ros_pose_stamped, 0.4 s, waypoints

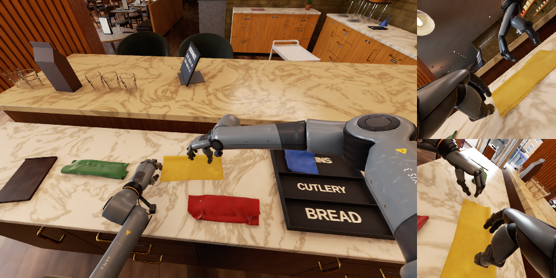R 565 84 72, -1 -2 -100, 27 96 -3, 60, tips 17 8 124, 27 85 124, 6 85 125, -16 85 121. L 495 260 44, 57 -4 -82, -82 7 -57, 16, tips 17 -31 123, 25 -63 125, 6 -63 124, -14 -63 121. Base. Head 6 46. Camera 130 8 644, 69 7 -72, 10 -100 0
right_pose: {position: {x: 0.5647, y: 0.0840, z: 0.0718}, orientation: {x: -0.135, y: -0.991, z: 0.013, w: 0.005}}
right_gripper: {position: 0.0600}
right_thumb: {thumb_x: 0.0167, thumb_y: 0.0085, thumb_z: 0.1236}
right_index: {index_x: 0.0270, index_y: 0.0847, index_z: 0.1245}
right_middle: {middle_x: 0.0056, middle_y: 0.0853, middle_z: 0.1248}
right_ring: {ring_x: -0.0160, ring_y: 0.0849, ring_z: 0.1211}
left_pose: {position: {x: 0.4955, y: 0.2601, z: 0.0444}, orientation: {x: -0.645, y: 0.703, z: -0.218, w: 0.206}}
left_gripper: {position: 0.0160}
left_thumb: {thumb_x: 0.0171, thumb_y: -0.0306, thumb_z: 0.1232}
left_index: {index_x: 0.0250, index_y: -0.0634, index_z: 0.1245}
left_middle: {middle_x: 0.0056, middle_y: -0.0629, middle_z: 0.1244}
left_ring: {ring_x: -0.0140, ring_y: -0.0631, ring_z: 0.1207}
base: {forward: 0.0000, left: 0.0000, turn_left: 0.000}
head: {pan: 0.098, tilt: 0.799}

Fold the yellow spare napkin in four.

right_pose: {position: {x: 0.5623, y: 0.1089, z: 0.0518}, orientation: {x: -0.006, y: -1.000, z: 0.007, w: 0.002}}
right_gripper: {position: 0.0604}
right_thumb: {thumb_x: 0.0169, thumb_y: 0.0081, thumb_z: 0.1235}
right_index: {index_x: 0.0272, index_y: 0.0847, index_z: 0.1245}
right_middle: {middle_x: 0.0056, middle_y: 0.0847, middle_z: 0.1248}
right_ring: {ring_x: -0.0155, ring_y: 0.0847, ring_z: 0.1210}
left_pose: {position: {x: 0.4962, y: 0.2591, z: 0.0434}, orientation: {x: -0.644, y: 0.703, z: -0.218, w: 0.208}}
left_gripper: {position: 0.0163}
left_thumb: {thumb_x: 0.0165, thumb_y: -0.0296, thumb_z: 0.1241}
left_index: {index_x: 0.0247, index_y: -0.0640, index_z: 0.1253}
left_middle: {middle_x: 0.0056, middle_y: -0.0628, middle_z: 0.1243}
left_ring: {ring_x: -0.0144, ring_y: -0.0632, ring_z: 0.1207}
base: {forward: 0.0002, left: 0.0000, turn_left: -0.001}
head: {pan: 0.095, tilt: 0.799}
